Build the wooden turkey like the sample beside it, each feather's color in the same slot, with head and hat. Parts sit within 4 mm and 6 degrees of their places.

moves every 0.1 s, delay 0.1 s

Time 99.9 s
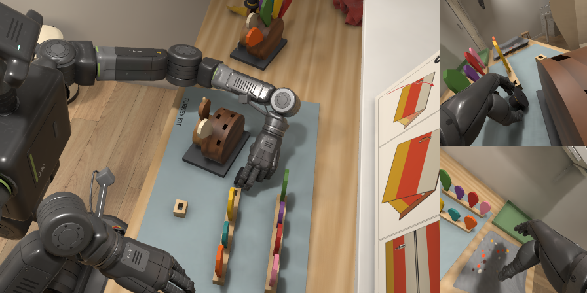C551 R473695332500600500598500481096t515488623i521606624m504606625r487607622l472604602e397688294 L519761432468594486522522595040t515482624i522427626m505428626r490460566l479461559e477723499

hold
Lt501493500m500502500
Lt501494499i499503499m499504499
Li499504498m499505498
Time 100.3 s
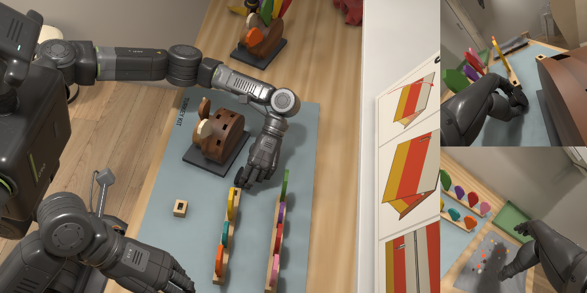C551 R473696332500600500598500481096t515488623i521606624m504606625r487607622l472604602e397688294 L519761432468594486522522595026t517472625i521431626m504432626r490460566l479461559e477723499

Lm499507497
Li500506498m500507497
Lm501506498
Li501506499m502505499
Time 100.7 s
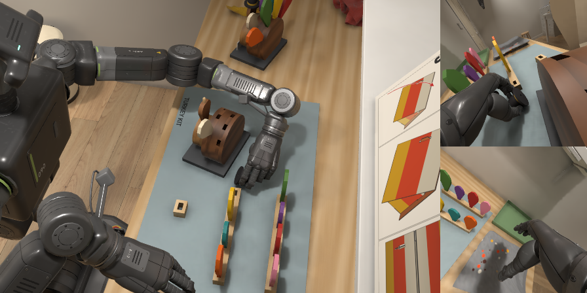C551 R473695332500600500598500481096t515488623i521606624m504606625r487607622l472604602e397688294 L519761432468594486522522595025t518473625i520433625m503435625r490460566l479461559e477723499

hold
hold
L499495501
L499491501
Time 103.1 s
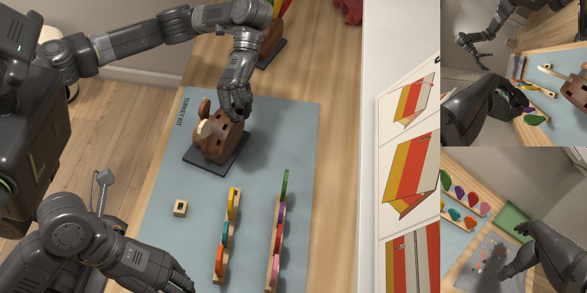C551 R473696332500600500598500481096t515488623i521606624m504606625r487607622l472604602e398688294 L514702438532585459570509571025t518475625i522434625m505436625r490460566l479461559e472702518

L487471516489509486500
L486472518489509487500
L484474521488509487500
L482478523487510487500
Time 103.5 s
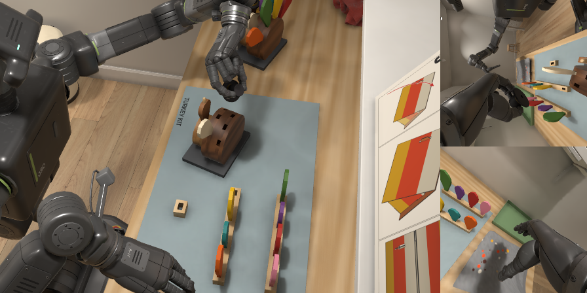C551 R473696332500600500598500481096t515488623i521606624m504606625r487607622l472604602e397688294 L509687445542568440580503560025t518475625i522434625m505436625r490460566l479461559e467703526

L480485526487509487500
L479492528487509488500e478514528
L478503528487509489500e473519530
L479512527486510489500
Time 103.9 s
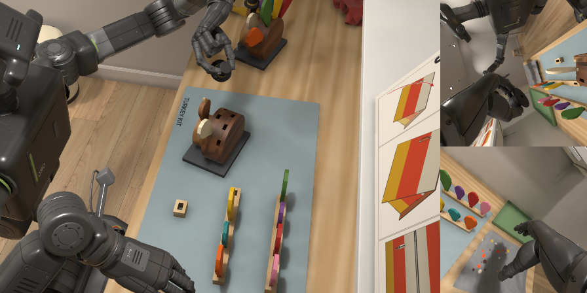C551 R473695332500600500598500481096t515488623i521606624m504606625r487607622l472604602e398688294 L502682453544550426586498550025t518475625i522434625m505436625r490460566l479461559e461707534

L482521524485509489500
L485527520485509490500
L488531515485509491500e473532514
L491534512484510491500e480540503
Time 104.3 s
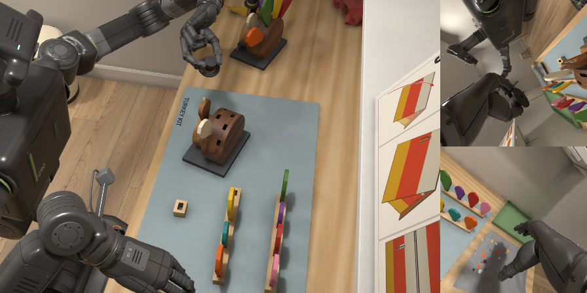C551 R473695333500600500598500481096t515488623i521606624m504606625r487607622l472604602e398688294 L495688463540527412591494540025t518475625i522434625m505436625r490460566l479461559e448717545

L494536508484510491500e488548492
L495537506485509492500e492552483
L497536503488507494500e496551477
L498533502491505496500e497545474
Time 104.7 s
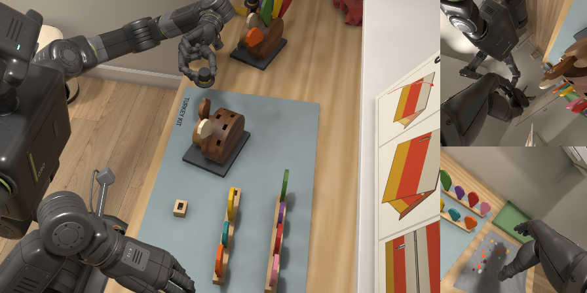C551 R473695332500600500598500481096t515488623i521606624m504606625r487607622l472604602e398688294 L491703467529499404595490529025t518475625i522434625m505436625r490460566l479461559e441741541

L499525500495503498500e499532479
L499516500e499518487
Le500507494
L499502500
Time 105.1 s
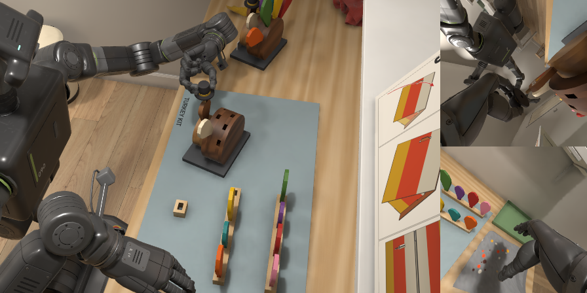C551 R473695332500600500598500481096t515488623i521606624m504606625r487607622l472604602e398688294 L491713467525492404596489526025t518475625i522434625m505436625r490460566l479461559e440750535

hold
hold
hold
hold
hold
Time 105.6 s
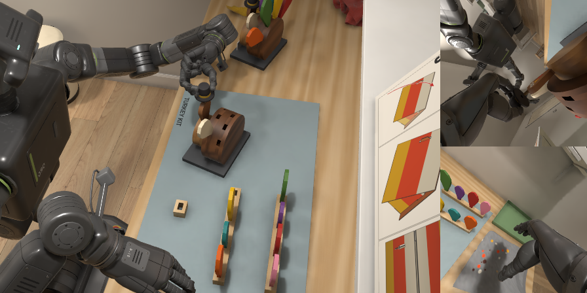C551 R473695332500600500598500481096t515488623i521606624m504606625r487607622l472604602e398688294 L491713467525492404596489526025t518475625i522434625m505436625r490460566l479461559e441750535

hold
L498498499
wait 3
L499501498498500501500
L499503497497500503500e499511491
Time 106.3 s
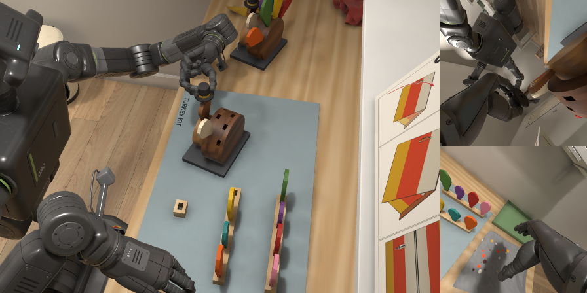C551 R473695332500600500598500481096t515488623i521606624m504606625r487607622l472604602e398688294 L491713467525492404596489526025t518475625i522434625m505436625r490460566l479461559e441750535

L499506497
L499507499499500501500e499511490
L499508500
L498507500
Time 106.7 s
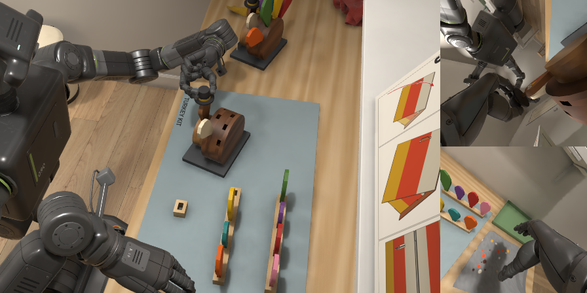C551 R473695332500600500598500481096t515488623i521606624m504606625r487607622l472604602e398688294 L491715466525490404596492526025t518475625i522434625m505436625r490460566l479461559e440754531

L498507500
L499506500
hold
hold
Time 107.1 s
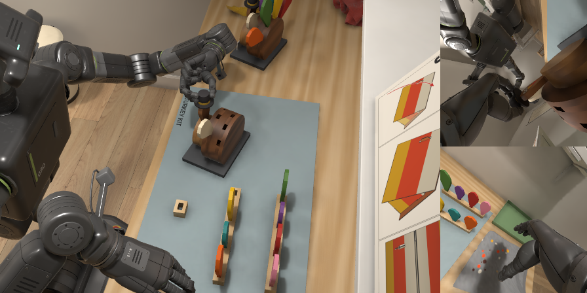C551 R473695332500600500598500481096t515488623i521606624m504606625r487607622l472604602e398688294 L491718466526490404596493526025t518475625i522434625m505436625r490460566l479461559e439756530

hold
Lt500496499i500499500m500499500
Lt500499500i500500501m500501500
Lt500501500i500499500m500499500
Lt500502500i500499500m500499500
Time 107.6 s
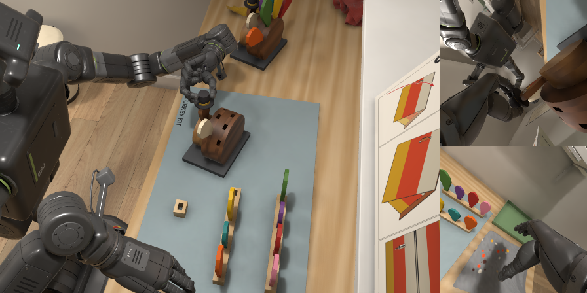C551 R473695332500600500598500481096t515488623i521606624m504606625r487607622l472604602e398688294 L491718466525490404596493526027t517476625i522433625m505435625r490460566l479461559e439756530

Lt500502500i500498500m500498500
Lt500503500i500497500m500497500
Lt499507499i501492500m500492500
Lt499505499i501494500m501492500
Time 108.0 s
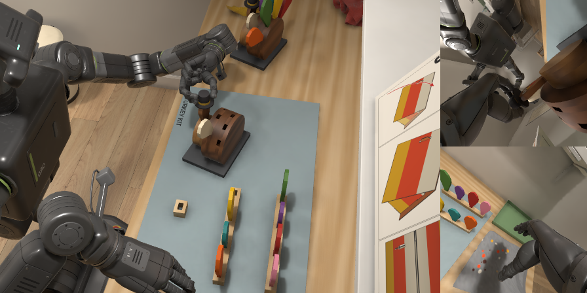C551 R473695332500600500598500481096t515488623i521606624m504606625r487607622l472604602e398688294 L491719466525490404596493526033t517479625i522430625m505432625r490460566l479461559e439756530

Lt499503499i501496500
Lt499500500i501499500m501498500
hold
Lt499499500i501500500
L499498500
L499497500
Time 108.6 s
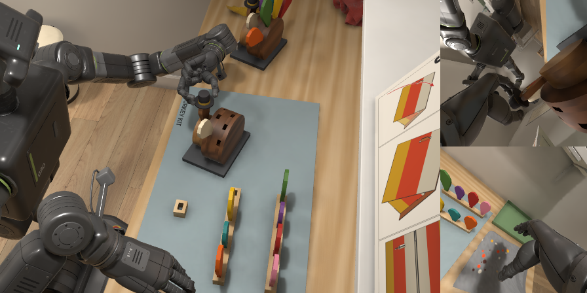C551 R473695332500600500598500481096t515488623i521606624m504606625r487607622l472604602e398688294 L491718466525490404596493526042t515482624i524425625m506425625r490460566l479461559e439756530

L499494500
L498490500
L498483500502499501500
L498476500505495502500
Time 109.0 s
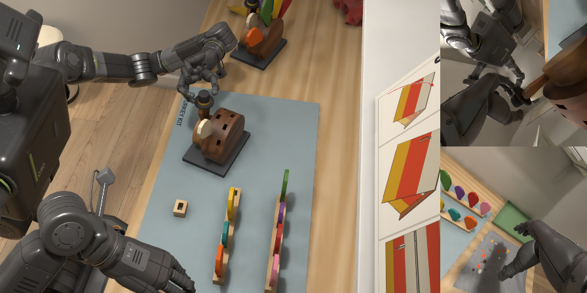C551 R473695332500600500598500481096t515488623i521606624m504606625r487607622l472604602e398688294 L491715466526491404596493527042t515482624i524425625m506425625r490460566l479461559e440755531

L497473500509491503500
L496474500511488504500e498476522
L496475500512488505500
L496475500513487506500
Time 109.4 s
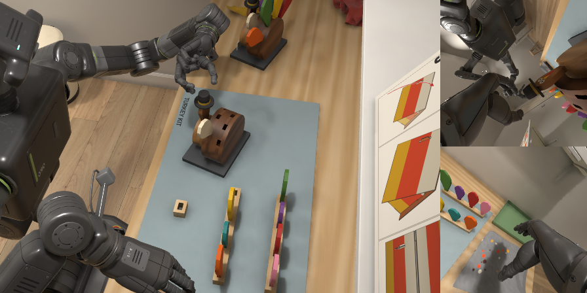C551 R473695332500600500598500481096t515488623i521606624m504606625r487607622l472604602e398688294 L491706465538504407592493537042t515482624i524425625m506425625r490460566l479461559e441749536

L495476500513486507500
L495476499513486508500
L495477499512486508500
L495477499511487508500
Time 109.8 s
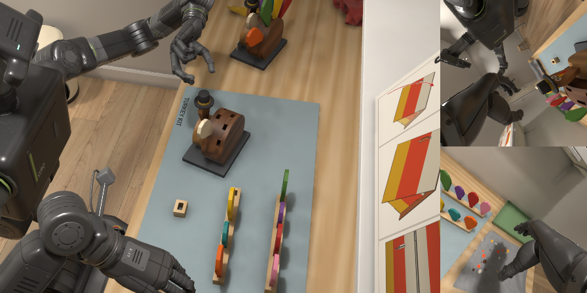C551 R473695332500600500598500481096t515488623i521606624m504606625r487607622l472604602e398688294 L490697466554528421583494555042t515482624i524425625m506425625r490460566l479461559e440732546

L494478499511487509500
L494478498511487510500
L493479499510486511500
L492480499510486511500
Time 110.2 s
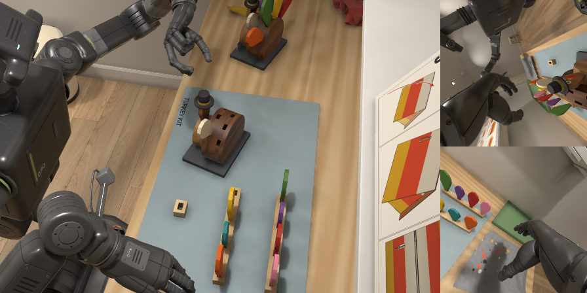C551 R473695332500600500598500481096t515488623i521606624m504606625r487607622l472604602e398688294 L488690466562545435574495567042t515482624i524425625m506425625r490460566l479461559e442722548

L490482499509486511500
L488485499509486511500
L487493499508487512500
L488501499508487513500
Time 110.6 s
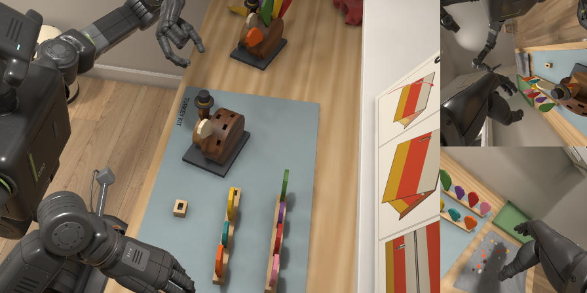C551 R473695332500600500598500481096t515488623i521606624m504606625r487607622l472604602e398688294 L485685466564562455560495580042t515482624i524425625m506425625r490460566l479461559e446711547

L493508498507486513500
L498511498507486513500
L503511497506486514500
L508509496505486514500
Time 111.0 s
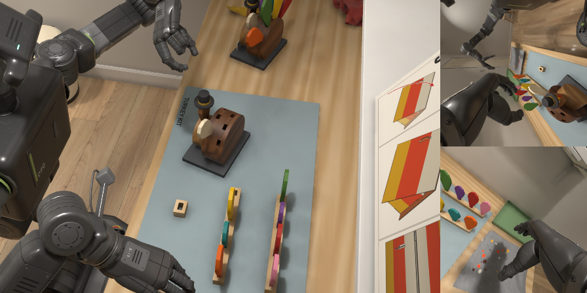C551 R473695332500600500598500481096t515488623i521606624m504606625r487607622l472604602e398688294 L483689466557579476542497591042t515482624i524425625m506425625r490460566l479461559e450706545

L512506495504487514500
L514503495504487514500
L515499496504486514500
L515497496503486514500
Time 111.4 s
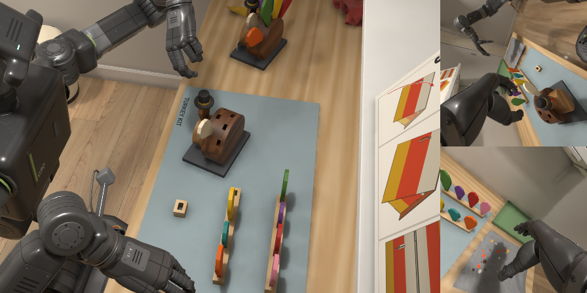C551 R473695332500600500598500481096t515488623i521606624m504606625r487607622l472604602e398688294 L488692465543590491525498597042t515482624i524425625m506425625r490460566l479461559e457703539

L514495496502486514500
L513495497501487514500
L513494497501487514500
L514494497500487515500
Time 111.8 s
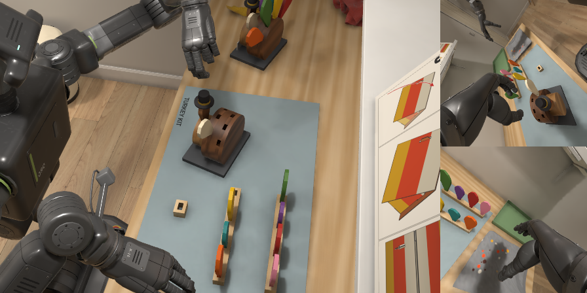C551 R473695332500600500598500481096t515488623i521606624m504606625r487607622l472604602e398688294 L493691464527596499509499600042t515482624i524425625m506425625r490460566l479461559e461700534

L514493498499487514500
L514493498499487513500
L513492498499489511500e506490490
L514491498499492509500e505490491
